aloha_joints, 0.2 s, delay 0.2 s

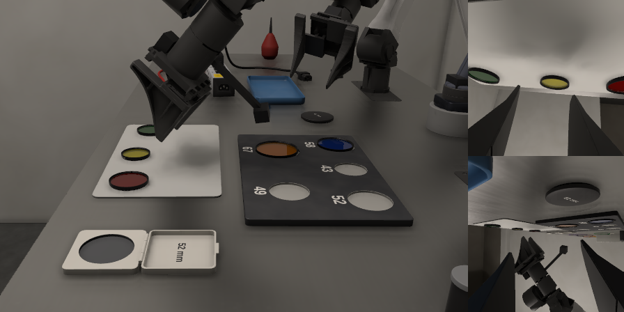R joints 41 -38 159 0 78 -19, 262 -98 75, 50 70 -51, -86 48 -17, 75. L joints 18 23 99 18 90 0, 521 151 49, 60 -20 -77, 31 95 0, 57. Camera 452 859 287, -4 -93 -37, -100 3 2
[0.311, 0.408, 1.732, 0.313, 1.566, -0.002, 0.76, 0.710, -0.658, 2.773, 0.008, 1.361, -0.333, 1.00]

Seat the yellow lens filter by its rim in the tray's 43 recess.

[0.293, 0.546, 1.599, 0.294, 1.583, 0.016, 0.76, 0.710, -0.658, 2.773, 0.008, 1.361, -0.333, 1.00]
